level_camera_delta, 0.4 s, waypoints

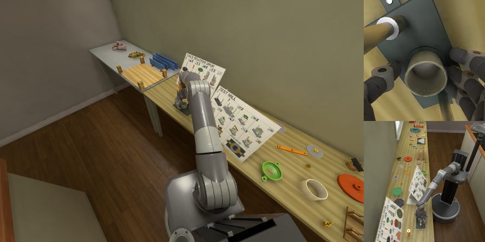R 20 781 813, -2 100 0, -96 -2 -27, 70, tips 0 -48 176, 30 45 178, 0 45 178, -30 46 178. Base. Head -16 52. Camera 824, 0 78 62, 100 0 0

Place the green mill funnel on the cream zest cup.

R500459500500500500499t500500501i500499500m500500500r500500499 B500500500 E500500
